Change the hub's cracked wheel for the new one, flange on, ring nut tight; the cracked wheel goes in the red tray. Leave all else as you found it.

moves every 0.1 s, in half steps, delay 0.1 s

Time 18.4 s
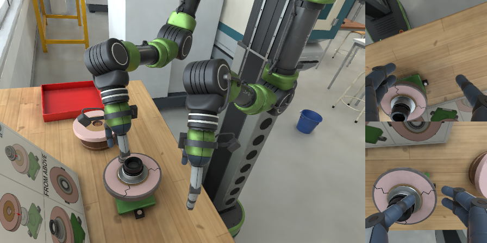C535 R469608364500600500453500588044t500474644i512535646m488534646e498563457 L515602342501600500501500400105t500561646i512440647m488440647e577577411

R573498461500514500500t500486502
R578498468499510498500t500484502
R566500484t500487501
R532498496
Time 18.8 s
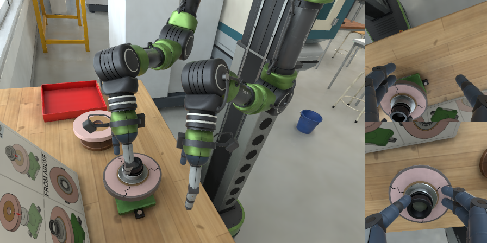C535 R477608357500600500461500592055t500463646i512535646m488534646e501562454 L515602342501600500501500400105t500561646i512440647m488440647e577577411

R506498500500500500500t500502500
Rt500505499
hold
R502500506t500503500
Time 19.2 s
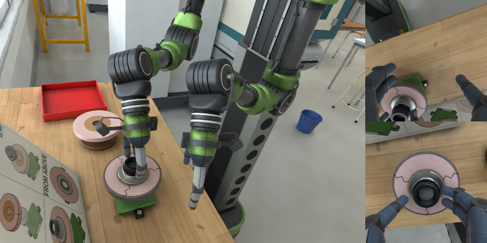C535 R481608356500600500462500592056t500461646i512535646m488534646e503562453 L516602342500600500501500400105t500561646i512440647m488440647e577577411

R509498527t500502500
R515498552
R513498565
R508500569
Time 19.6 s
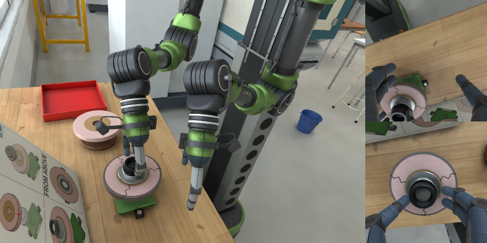C535 R481608359500600500462500592055t500463645i512535646m488534646e503564456 L516602342500600500501500400105t500561646i512440647m488440647e577577411

R491502568t500507500
R473502566t500510499
R449500550t500513499
R429500528t500513499
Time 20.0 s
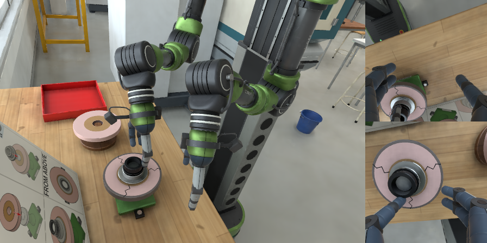C535 R483608368501600500460500592061t500457646i512535646m488534646e505568464 L516602342500600500501500400105t500561646i512440647m488440647e577577411

R426500493t500508499
R443502466t500502500
R472498448t500497500
R500496443t500495501
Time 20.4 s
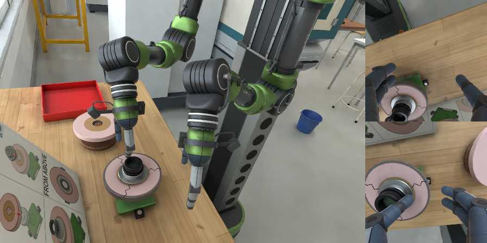C535 R471608370500600500462500592048t500470645i512535646m488534646e501567463 L515602342501600500501500400105t500561646i512440647m488440647e577577411

R524496450
R541496457t500492501
R554498474t500489501
R566498491t500487501
